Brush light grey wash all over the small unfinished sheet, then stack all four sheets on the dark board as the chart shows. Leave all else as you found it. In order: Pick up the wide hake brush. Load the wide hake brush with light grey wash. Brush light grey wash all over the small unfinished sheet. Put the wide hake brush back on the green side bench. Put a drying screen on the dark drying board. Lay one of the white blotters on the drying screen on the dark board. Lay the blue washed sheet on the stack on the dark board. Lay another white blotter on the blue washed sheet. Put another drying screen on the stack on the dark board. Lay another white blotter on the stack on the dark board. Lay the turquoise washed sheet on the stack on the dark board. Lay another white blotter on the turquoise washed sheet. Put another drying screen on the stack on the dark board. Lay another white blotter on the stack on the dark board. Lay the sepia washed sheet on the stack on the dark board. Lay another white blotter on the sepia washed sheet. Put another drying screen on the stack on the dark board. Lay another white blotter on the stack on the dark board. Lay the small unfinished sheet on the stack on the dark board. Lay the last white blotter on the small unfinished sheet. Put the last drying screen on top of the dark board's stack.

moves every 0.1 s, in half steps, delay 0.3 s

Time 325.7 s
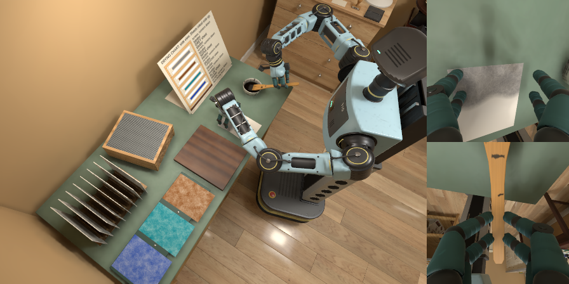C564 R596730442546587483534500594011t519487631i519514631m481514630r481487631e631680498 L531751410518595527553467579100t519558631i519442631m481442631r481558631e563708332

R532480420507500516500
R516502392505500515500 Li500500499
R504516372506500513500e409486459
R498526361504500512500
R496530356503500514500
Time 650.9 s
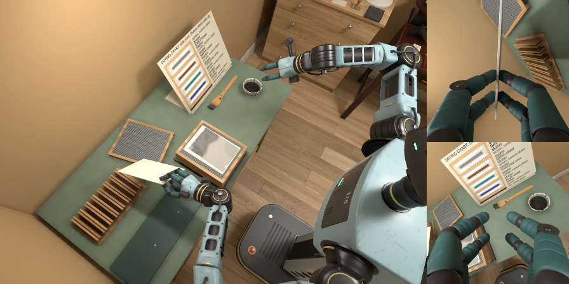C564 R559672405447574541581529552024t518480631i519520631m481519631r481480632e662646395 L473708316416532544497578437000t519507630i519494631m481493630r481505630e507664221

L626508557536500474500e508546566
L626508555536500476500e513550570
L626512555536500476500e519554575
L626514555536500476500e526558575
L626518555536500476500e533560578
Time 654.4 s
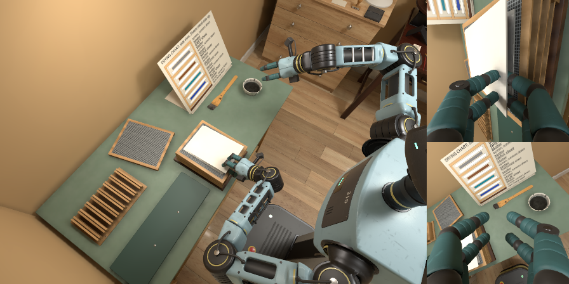C564 R559672405447574541581529552024t518480631i519520631m481519631r481480632e662646395 L525730338440561551548579462000t519509631i519495630m481495629r481509631e516686247

L495496502489500491500t500496499i500506497m500505498r500494498
L491492505486500486500t500501500i500499500m500499500r500501500
L491490507484500485500t500503500i500497500m500497500r500503500
L489490506485500483500t500504499i500495500m500495500r500504499
L491490505487500484500t500512499i500485501m500485501r500510499
L501492498488500487500t500512499i500484501m500486502r500511499
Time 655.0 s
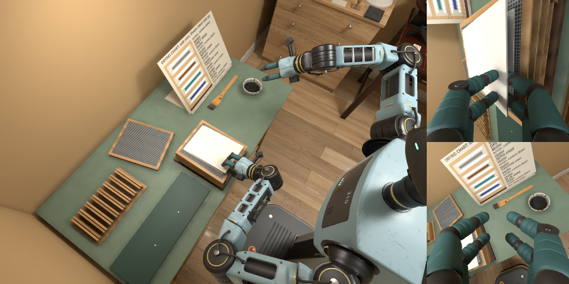C564 R559672405447574541581529552024t518480631i519520631m481519631r481480632e662646395 L524730339442566548551575458002t519511632i519493630m481493629r481512632e515685248

L511494489491500490500t500507499i500490500m500491501r500507499
L521496480494500493500t500501500i500497500r500502500
L527496476496500494500t500498500r500499500e497498497
L528494473e497498497
L528486473497500497500
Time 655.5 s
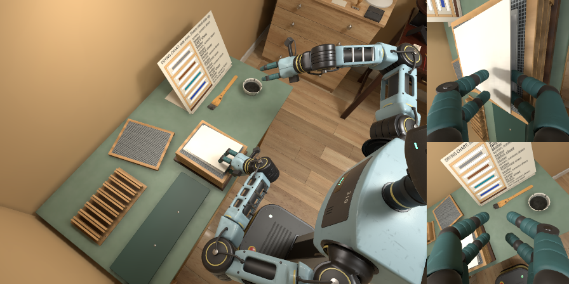C564 R559672405447574541581529552024t518480631i519520631m481519631r481480632e662646395 L524729339449574543557567453029t519523631i519478631m481479631r481523631e515684249

L527466476498500499500r500499500
L523442479499500502500
L520422482503500503500
L517416485
L511436489503500503500
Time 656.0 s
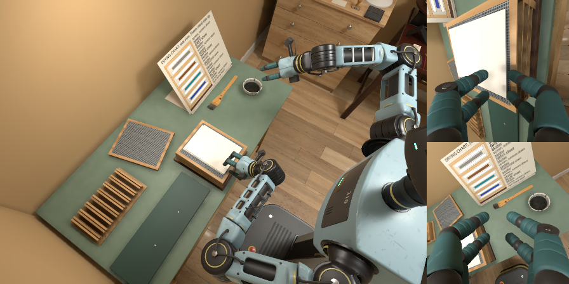C564 R559672405447574541581529552024t518480631i519520631m481519631r481480632e662646395 L529726334450576541559565451026t519521631i519479631m481479631r481522631e514683248

L507460492
L504484495
L501494496
hold
hold
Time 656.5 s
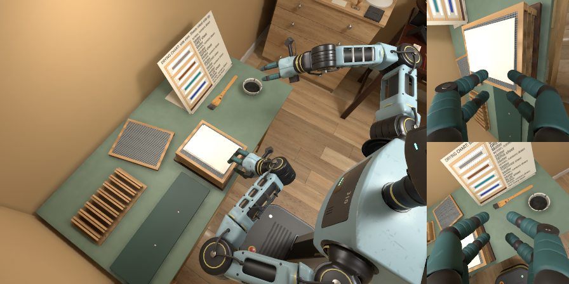C564 R559672405447574541581529552024t518480631i519520631m481519631r481480632e662646395 L532714332449575543557566452026t519521631i519479631m481479631r481521631e513681249

L473468476494504504500t500512500i500488500m500488500r500512500e483470478
L444436456487510510500t500524500i500476500m500476500r500524500
L418408441481516514500t500529500i500470500m500470500r500530500
L404398438478520517500i500478500m500478500
L397396441475522518500
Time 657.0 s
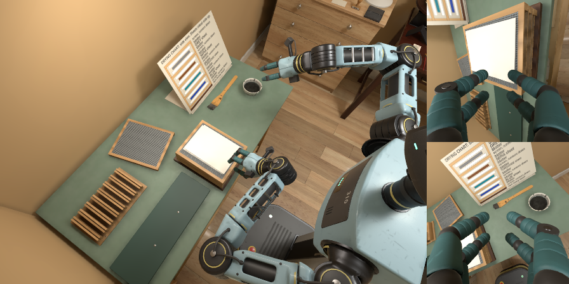C564 R559672405447574541580529552024t518480631i519520631m481519631r481480632e662646395 L530712331449575542556566451039t519528631i519473631m481473631r481527631e511678247

L392396448475524520500
L384400457472526521500
L386408467472526521500
L414434478479520515500
L449460488487512510500
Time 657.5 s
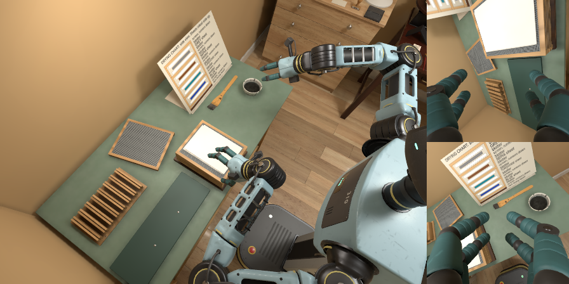C564 R559672405447574541580529552024t518480631i519520631m481519631r481480632e662646395 L512693321446575539541564434089t519553631i519447631m481448631r481553631e506664232

hold
hold
hold
hold
B501500500
